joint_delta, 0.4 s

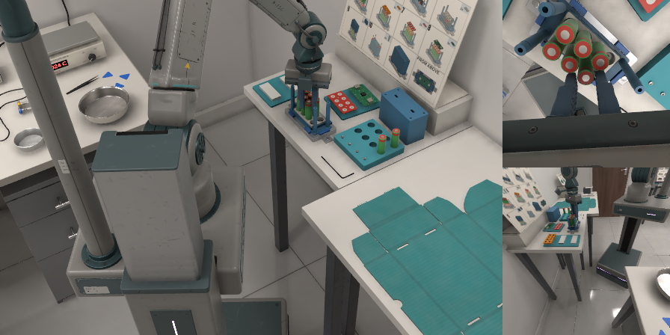R joints 8 38 -39 114 38 40 -57, 418 -288 883, 1 0 -100, -25 -97 0, 21. Torso joints 525. Base. Camera -835 -232 1899, 71 6 -70, 2 -100 -6

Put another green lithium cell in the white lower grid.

R507458480488446541470503 B500500500
